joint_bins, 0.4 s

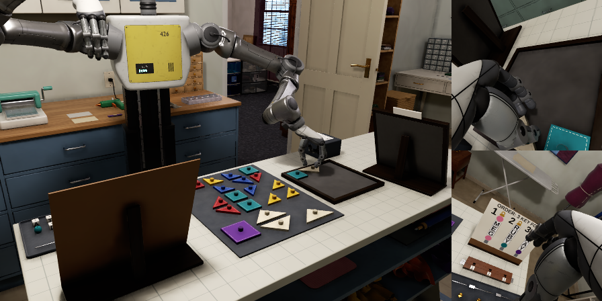R joints 73 71 -29 115 -102 102 -127, 531 -238 1318, 0 0 -100, 100 0 0, 104, tips 9 -10 133, 25 112 135, 7 113 135, -11 113 131. L joints 20 70 -52 114 22 -82 113, 531 483 881, 0 0 -100, -56 -83 0, 24, tips 15 -30 134, 26 -71 136, 7 -71 135, -11 -43 71. Torso joints 825. Base. Camera 1603 -327 1423, -86 37 -35, 39 92 0

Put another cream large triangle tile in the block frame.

128 128 128 128 128 128 128 255 128 128 128 128 128 128 128 128 128 128 128 128 162 102 110 107 123 157 70 61 128 128 128 128 128 128 128 128 128 128 128 129 128 128 128 128
